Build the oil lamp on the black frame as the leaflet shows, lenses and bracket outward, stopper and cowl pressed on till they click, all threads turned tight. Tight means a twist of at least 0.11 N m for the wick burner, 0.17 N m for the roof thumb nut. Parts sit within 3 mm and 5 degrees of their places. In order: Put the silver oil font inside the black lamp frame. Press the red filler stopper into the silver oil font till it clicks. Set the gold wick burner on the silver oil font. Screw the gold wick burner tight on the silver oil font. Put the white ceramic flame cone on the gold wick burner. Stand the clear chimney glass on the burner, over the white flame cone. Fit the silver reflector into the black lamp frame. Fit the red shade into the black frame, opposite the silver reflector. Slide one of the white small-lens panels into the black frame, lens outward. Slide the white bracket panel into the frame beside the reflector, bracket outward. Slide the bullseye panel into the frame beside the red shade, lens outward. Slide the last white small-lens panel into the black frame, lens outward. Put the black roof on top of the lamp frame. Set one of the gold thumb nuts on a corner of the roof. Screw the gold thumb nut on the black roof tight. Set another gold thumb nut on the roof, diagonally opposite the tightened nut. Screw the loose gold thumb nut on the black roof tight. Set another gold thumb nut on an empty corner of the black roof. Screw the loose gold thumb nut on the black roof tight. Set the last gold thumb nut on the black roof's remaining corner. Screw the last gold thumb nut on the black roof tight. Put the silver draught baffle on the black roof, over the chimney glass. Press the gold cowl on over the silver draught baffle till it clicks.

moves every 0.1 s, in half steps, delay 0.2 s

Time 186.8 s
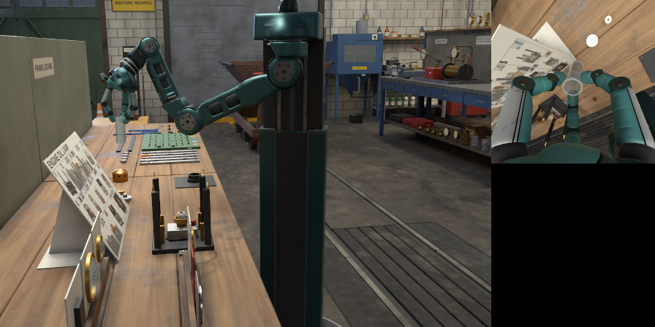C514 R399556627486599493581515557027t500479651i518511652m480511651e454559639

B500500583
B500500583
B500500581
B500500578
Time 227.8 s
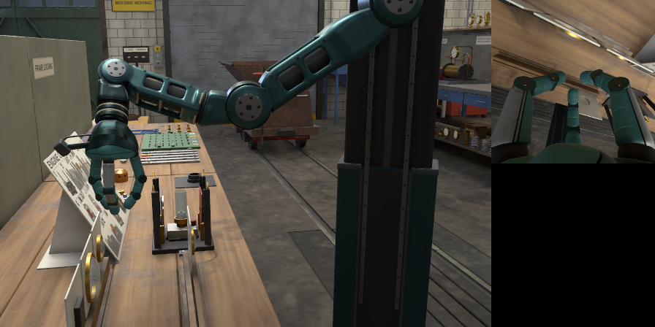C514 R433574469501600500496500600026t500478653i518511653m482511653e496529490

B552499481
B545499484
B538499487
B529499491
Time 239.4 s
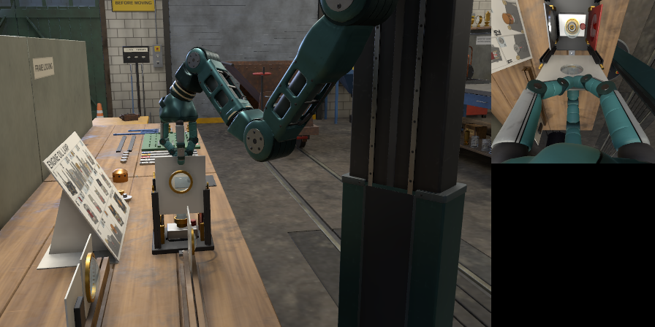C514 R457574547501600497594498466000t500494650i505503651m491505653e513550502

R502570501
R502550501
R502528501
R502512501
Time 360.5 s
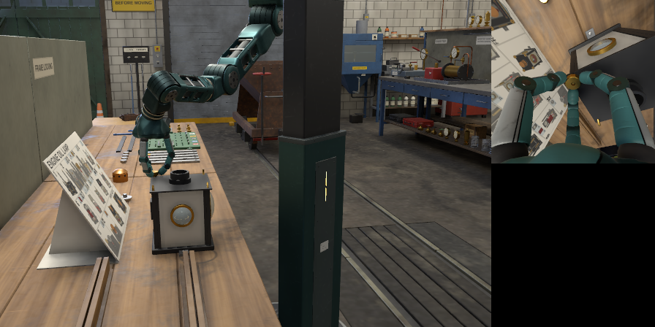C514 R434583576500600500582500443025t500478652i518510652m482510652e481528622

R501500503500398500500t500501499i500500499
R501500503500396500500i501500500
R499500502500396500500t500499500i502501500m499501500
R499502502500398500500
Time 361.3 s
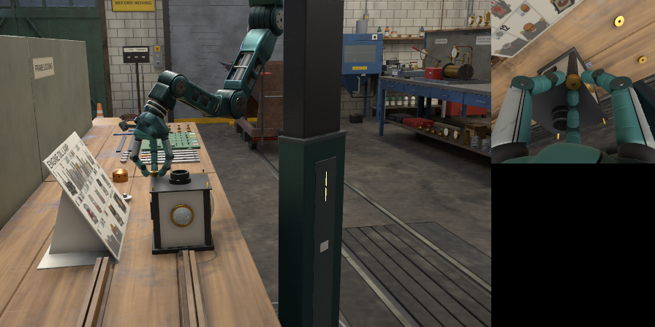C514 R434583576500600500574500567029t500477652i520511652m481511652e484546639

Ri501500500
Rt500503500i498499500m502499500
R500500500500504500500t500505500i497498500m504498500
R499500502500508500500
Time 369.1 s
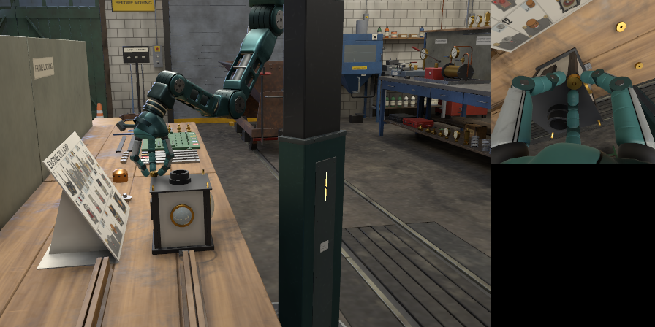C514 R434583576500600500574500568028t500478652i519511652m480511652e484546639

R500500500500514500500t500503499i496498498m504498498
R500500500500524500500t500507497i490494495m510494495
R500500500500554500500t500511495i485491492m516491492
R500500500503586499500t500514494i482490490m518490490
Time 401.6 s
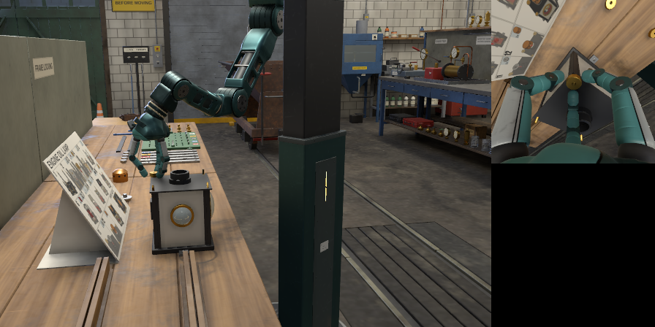C514 R434584576500600500595500530030t500476652i520512652m480512652e485544635

R500500500500518500500t500504500i496498500m499500500
R500500500502546501500t500501500i497498499m503498499
R501500498502580501500t500511495i484491491m516491491
R501500498500596500500t500522487i472484479m530483479
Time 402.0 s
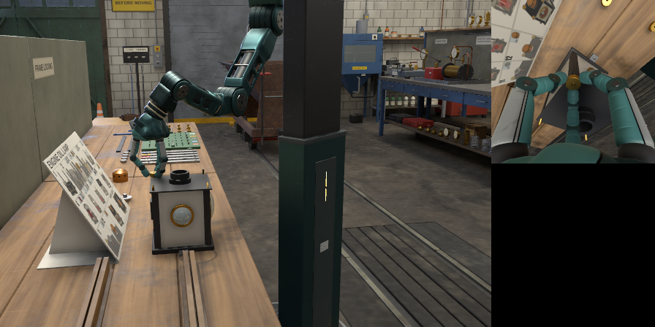C514 R434584577501600500599499517022t500481653i516509653m482510653e485542632

R501500498500600500500t500529481i464479469m537479469
R498498499502600501500i465480471m535480472
R500498500502596501500
R500496500502566501500m534480473
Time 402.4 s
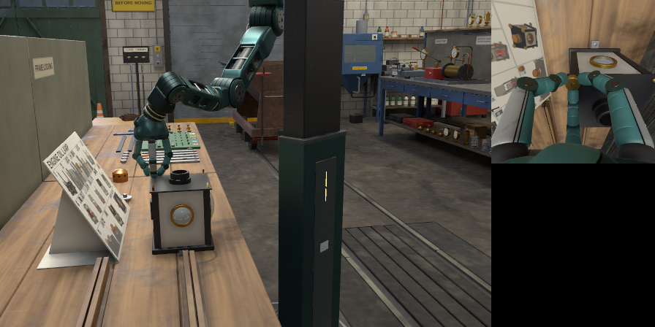C514 R434584576501600500586499448017t500483651i515508651m486508651e481530623

R499496502500530500500
hold
hold
R500496500500498500500t500517491i477487485m523487486
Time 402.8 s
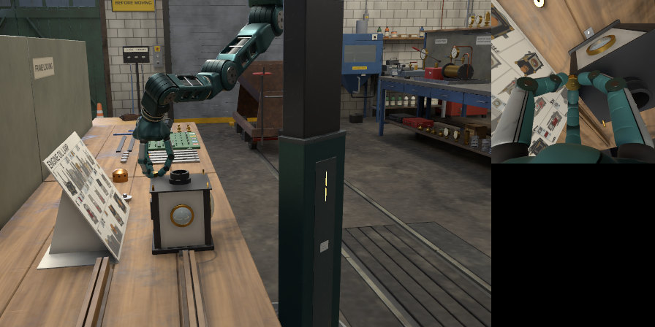C514 R434584576500600500560500420017t500483651i515509652m485508651e478522619

R500496500500494500500t500503499i496497498m504497498
R500496500500490500500t500499500i501500500m499500500
R500496500500480500500t500499500i501500500
R500498500500442500500t500499499i501500499m499501499
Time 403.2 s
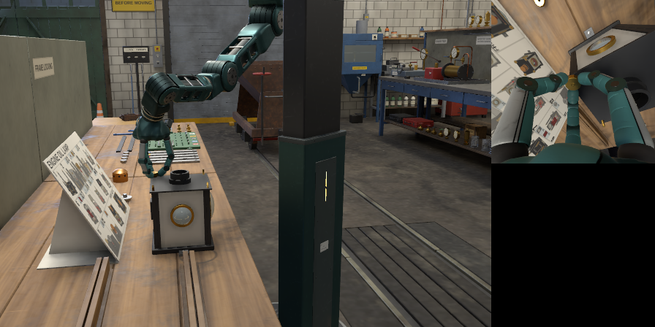C514 R434584576500600500564500423020t500482652i516509652m484509652e479523619

R502500501500404500500t500498499i501500499m498501499
R503502503500386500500m498501500
R501500503500390500500t500499500
R499500502499434502500i501500500
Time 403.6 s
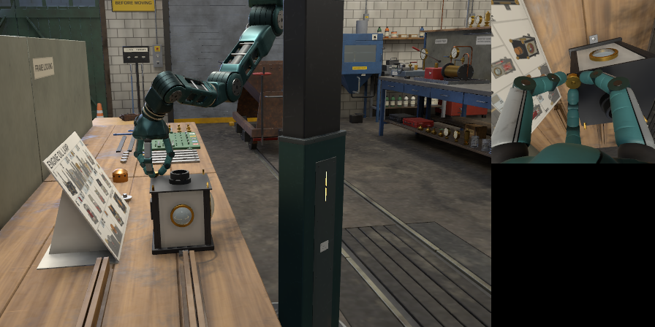C514 R434584576501600500594500466024t500479651i518510652m483510651e484537628

R499502502499478502500i502501501m498501501
R500502500t500499501
hold
Rt500499501
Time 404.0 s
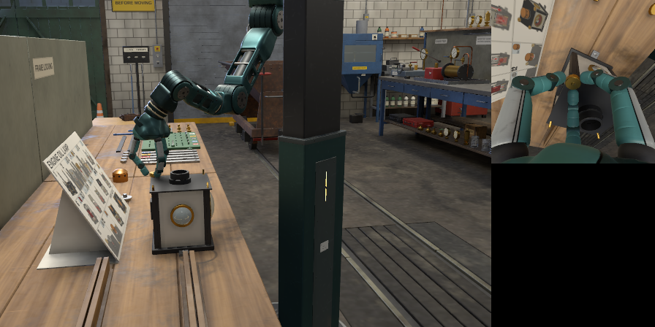C514 R434584577500600500600500506027t500478651i519511652m481511652e485541632

Ri501501500
R499500502500502500500t500504500i496498500m504498500
R500500500500506500500
R500500500501510498500t500505500m504498500
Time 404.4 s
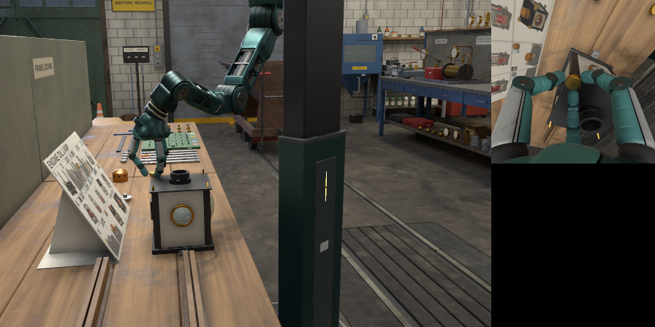C514 R434584577500600500600500506027t500478652i519511652m481511652e485541632

R500500500500514500500t500500501i499499499m501499499
R500500500500540500500t500511495i485491492m515491492
R502500501501582498500t500522487i472484480m528484480
R500500500500604500500t500529481i465480471m536479471
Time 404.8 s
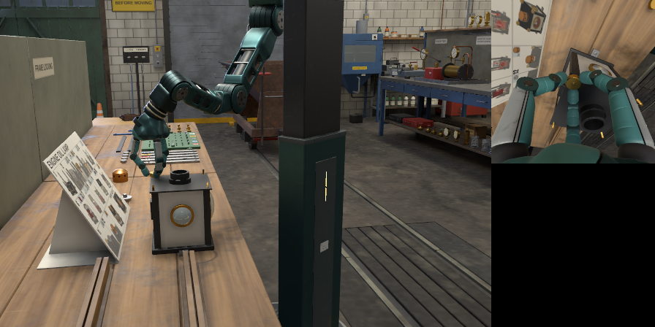C514 R434584577500600500600500495022t500481653i517510652m483510653e485539630

R501498498500606500500i467481472
R501496498502592501500i467481473
R500496500502552501500m534480472
hold
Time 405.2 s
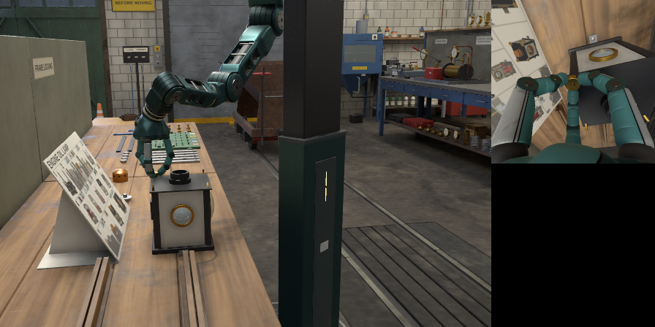C514 R434584576501600500570499429017t500483651i514508651m485509651e479524620

R499496502500504500500
hold
hold
hold
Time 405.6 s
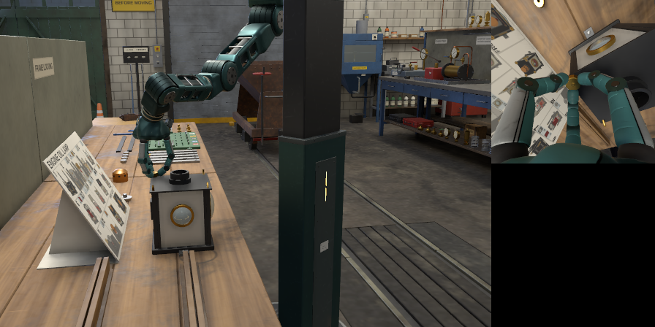C514 R434584577500600501561500420017t500483651i515508651m485509651e478522619

hold
R500494500
R498494499
hold
hold
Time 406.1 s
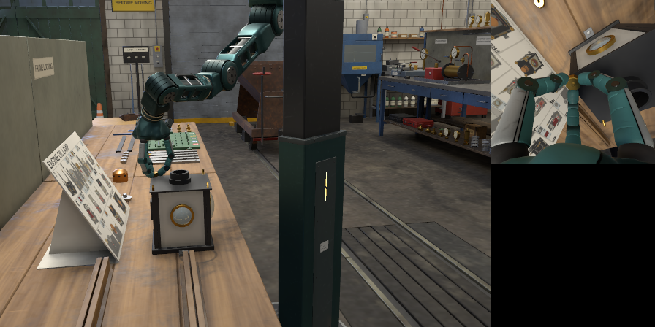C514 R434584576501600501561500421017t500483651i515508651m485509651e478521618

Rt500519489i476486484m524486484
R498492499t500505498i494496497m506496497
Rt500499500i501500500m499500500
R500488500t500499500
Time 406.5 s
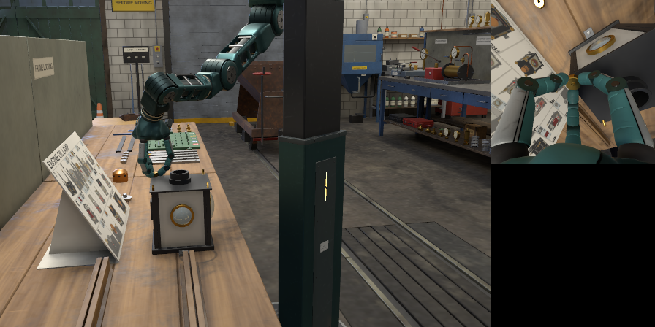C514 R434584576501600501561500420019t500483651i516509652m485509652e478521618

R500474500t500498499i500500499m499501499
R502464501t500497500i501501499m498501500
R502474501t500496501i504502501m496502501
Rt500496501m496502501
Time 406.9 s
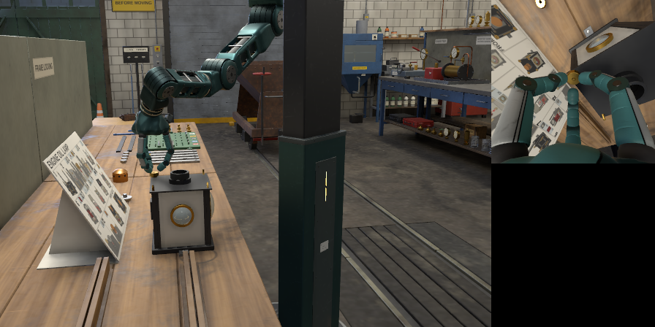C514 R434577576500600500560500420023t500480651i517510651m483510651e478521618

Ri503502501
hold
Rm499501500
Rt500499500
hold
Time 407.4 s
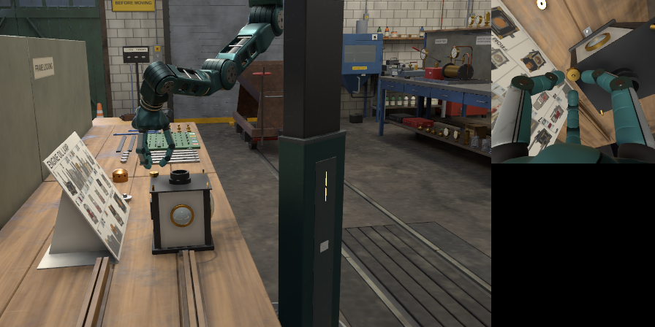C514 R434577576500600501560500420031t500476652i521512652m479512652e478521618

R500502500
hold
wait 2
R469492526t500498500i502501500m498501500
R437486553500502500500
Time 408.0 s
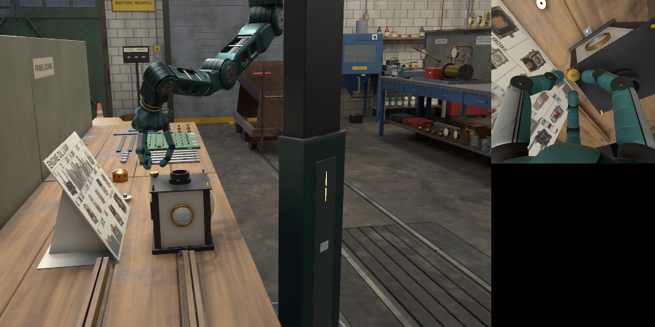C514 R434578576500600501560500420031t500476652i521512652m479512652e478521618

R416490574
R406496587
R408500595
R415500598499502502500
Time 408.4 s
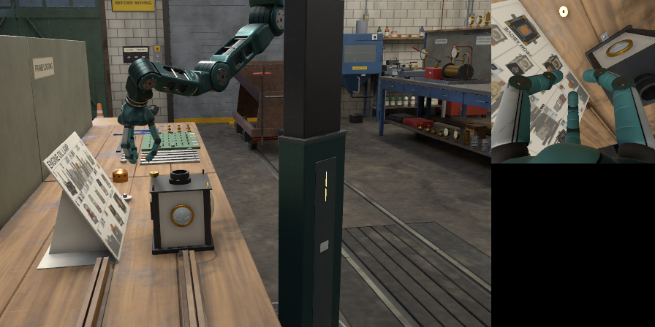C514 R417576591501600500559500419035t500474652i523513652m477513652e469523626

R421500603
R424500606
R431500611500502500500
R435500616
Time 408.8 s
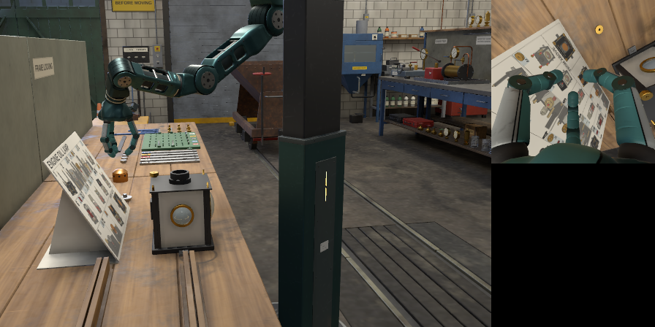C514 R396576616500600500558500419036t500474652i523513652m477513652e460526639

R441500618
R448500621
R456500623501502503500
R462500625
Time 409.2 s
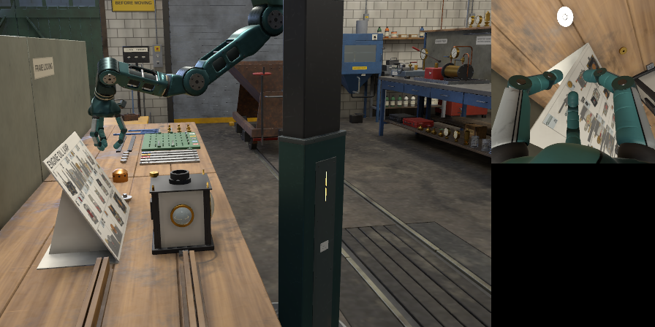C514 R384576639501600500557499418036t500474652i523513652m477513652e453528652

R467500628
R474500628500502500500
R482500630
R488500630
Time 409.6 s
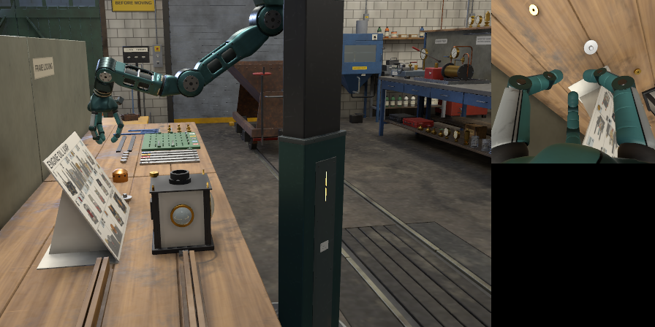C514 R376576666500600500556499417036t500474652i523513652m477513652e449530667

R494500631502502501500
R501498632
R509500631
R517500630500502500500
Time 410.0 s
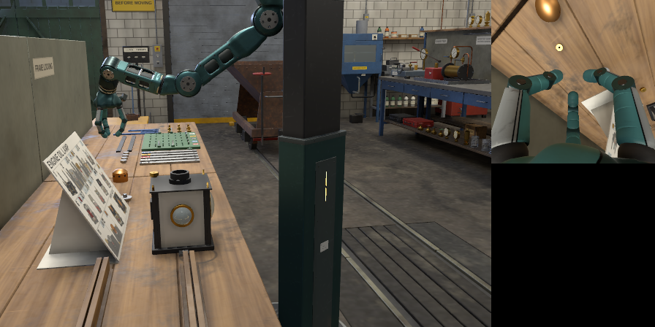C514 R374576695500600500555500417036t500474652i523513652m477513652e448532682

R522500628
R526500628
R533500627
R541500625501502503500
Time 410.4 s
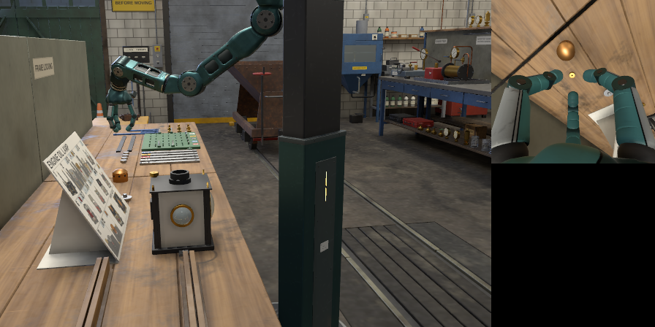C514 R378576724501600500555499416036t500474652i523513652m477513652e451533697

R548500624
R551500621500502500500
R558500616
R563500614
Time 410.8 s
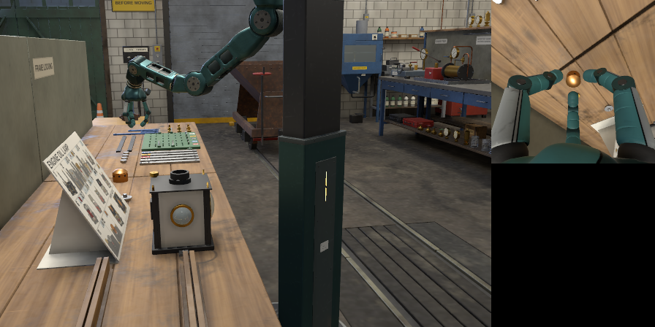C514 R388576752500600499554499416036t500474652i523513652m477513652e456533711

R560500601502502501500
R553498583
R532498545
R510500513
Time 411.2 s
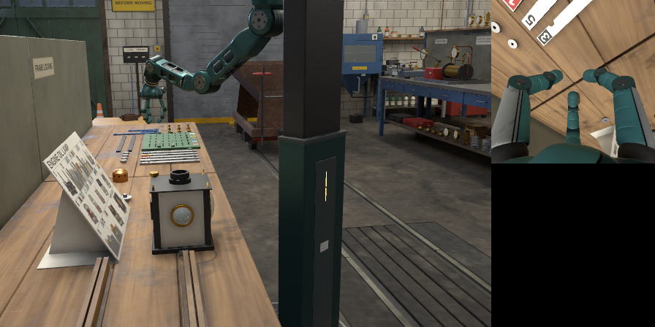C514 R400576774500600500553500415036t500474652i523513652m477513652e462533722

hold
hold
hold
hold
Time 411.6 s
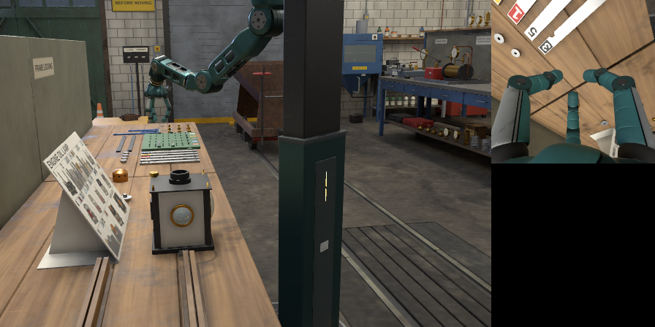C514 R401576776500600500553500415036t500474652i523513652m477513652e463533723

B500500504
B500500514
B500500528
R497500497 B500500542
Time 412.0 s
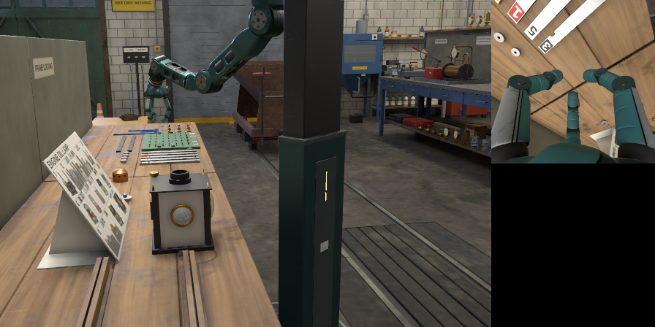C514 R400576774500600500554500416036t500474652i523513652m477513652e462533722

B500500554
B500500563
R499498497 B500500569
B500500572
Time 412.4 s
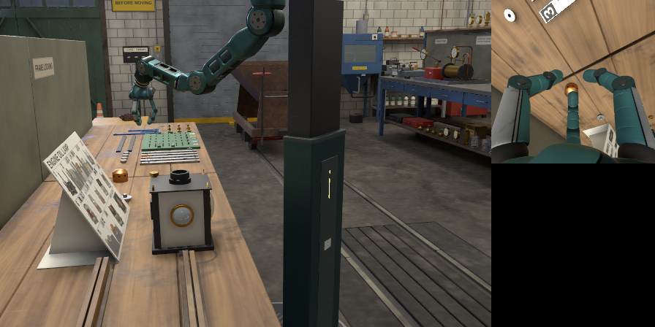C514 R385576752500600500567500425036t500474652i523513652m477513652e454533710

B500500572
B500500568
B500500563
B500500554
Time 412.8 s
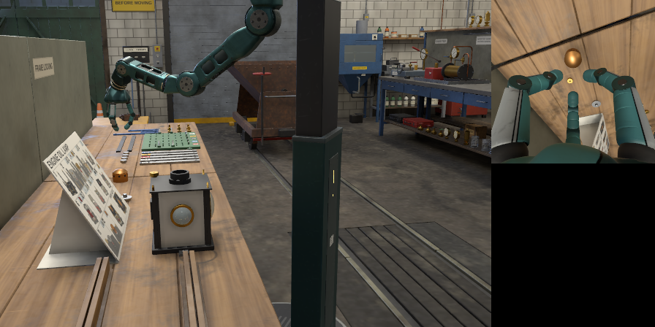C514 R370576718500600500581500442036t500474652i523513652m477513652e447533692

B500500542
R501500503 B500500529
B500500515
R502500505
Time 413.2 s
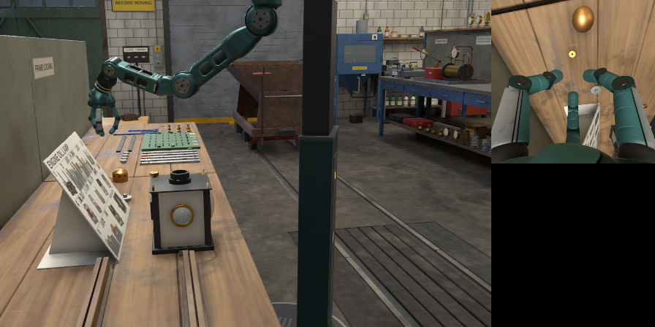C514 R365576695500600500588500453036t500474652i523513652m477513652e445533681

hold
hold
R500500500
hold
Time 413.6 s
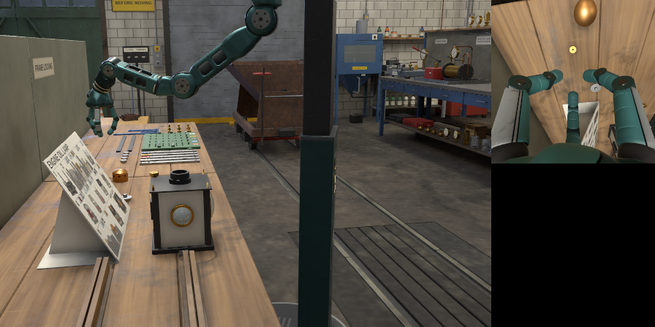C514 R365576695500600500589500454036t500474652i523513652m477513652e445533680

hold
R500528500
R499556502500502500500
R499564502
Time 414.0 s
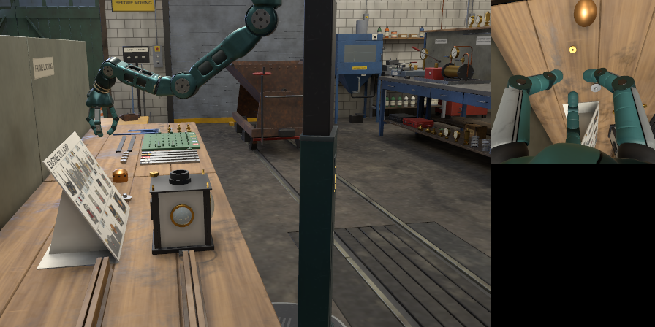C514 R365578695500600500589500454036t500474652i523513652m477513652e445534680

R499556502500502500500
R502536501
hold
hold
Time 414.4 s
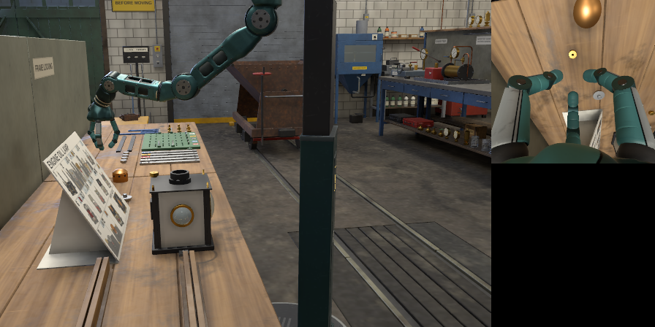C514 R365590695501600500588499452036t500474652i523513652m477513652e446535680

hold
R500500500
R498510499e501510498
R498526499e501526498
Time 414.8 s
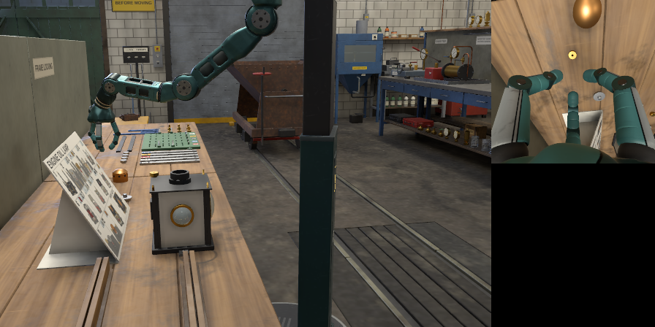C514 R365590695500600500588500452036t500474652i523513652m477513652e446535680

R500540500e501540498
R500548500e501544498
R500554500e500544500
R500550500e500544500
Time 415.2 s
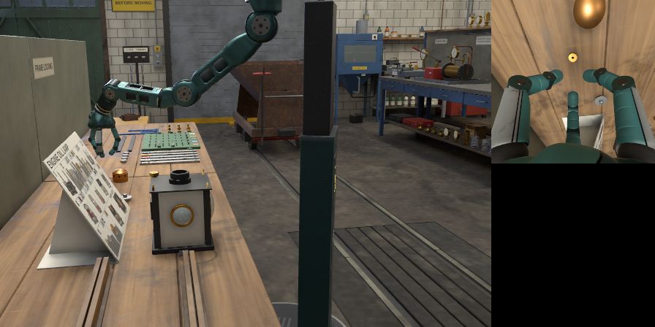C514 R365598695500600500588500453036t500474652i523513652m477513652e446542680

R500542500e500544500
R500536500e500544500
R500526500e500540500
hold
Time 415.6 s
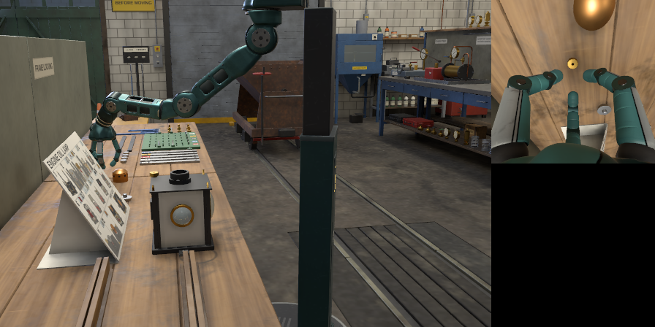C514 R365608695500600500588500453036t500474652i523513652m477513652e446552680

R500502500
hold
hold
R500506500
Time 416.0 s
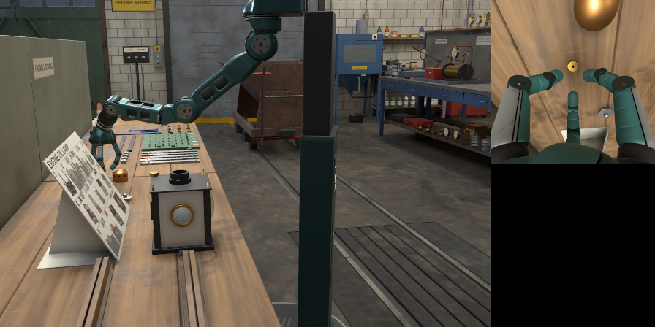C514 R365610695500600500588500453036t500474652i523513652m477513652e446555680

R499532502
R499556502502500501500
R499564502
R500556500
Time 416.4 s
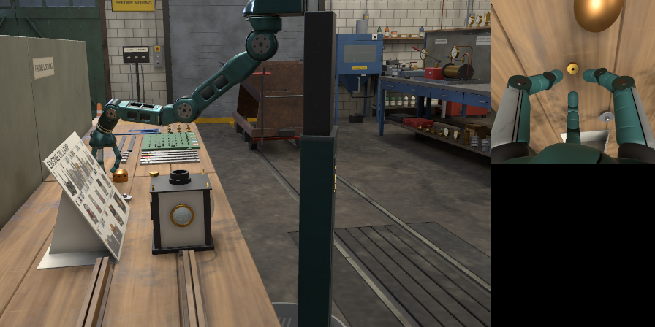C514 R365618695500600501588500453036t500474652i523513652m477513652e446554680

R500540500
R500526500
R500512500
hold
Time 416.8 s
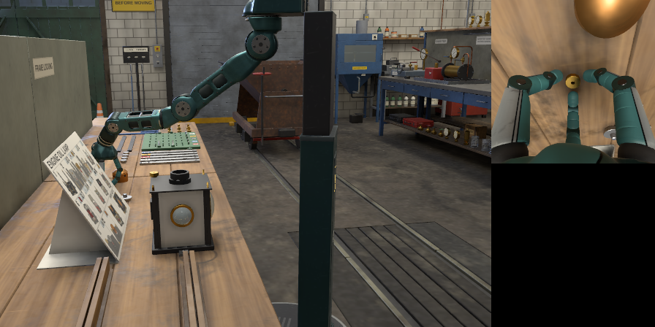C514 R365626695500600501588500453036t500474652i523513652m477513652e444552680

hold
Rt500504500i496498500m504498500
hold
Rt500504500i496498500
Rt500504500i496498500m504498500
